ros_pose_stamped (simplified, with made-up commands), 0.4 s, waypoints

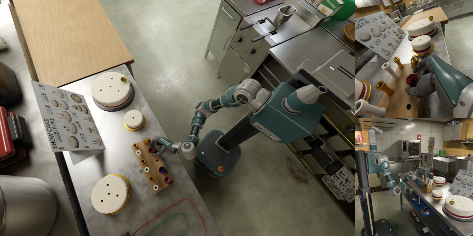R 506 -370 888, 74 -33 -59, -41 -91 0, 28, tips 15 17 125, 15 76 125, 7 43 74, -10 40 66, -21 39 59. Base. Camera 619 -181 1822, -35 -21 -91, -65 75 8
pose: {position: {x: 0.5055, y: -0.3705, z: 0.8876}, orientation: {x: 0.871, y: -0.184, z: 0.445, w: 0.095}}
gripper: {position: 0.0277}
thumb: {thumb_x: 0.0150, thumb_y: 0.0171, thumb_z: 0.1247}
index: {index_x: 0.0147, index_y: 0.0764, index_z: 0.1253}
middle: {middle_x: 0.0066, middle_y: 0.0433, middle_z: 0.0742}
ring: {ring_x: -0.0097, ring_y: 0.0401, ring_z: 0.0660}
little: {little_x: -0.0213, little_y: 0.0393, little_z: 0.0591}
base: {forward: 0.0000, left: 0.0000, turn_left: 0.000}

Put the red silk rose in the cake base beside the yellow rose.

pose: {position: {x: 0.5049, y: -0.3701, z: 0.8853}, orientation: {x: 0.871, y: -0.184, z: 0.444, w: 0.095}}
gripper: {position: 0.0224}
thumb: {thumb_x: 0.0150, thumb_y: 0.0221, thumb_z: 0.1247}
index: {index_x: 0.0147, index_y: 0.0724, index_z: 0.1253}
middle: {middle_x: 0.0066, middle_y: 0.0433, middle_z: 0.0744}
ring: {ring_x: -0.0098, ring_y: 0.0402, ring_z: 0.0658}
little: {little_x: -0.0211, little_y: 0.0392, little_z: 0.0591}
base: {forward: 0.0000, left: -0.0001, turn_left: 0.000}
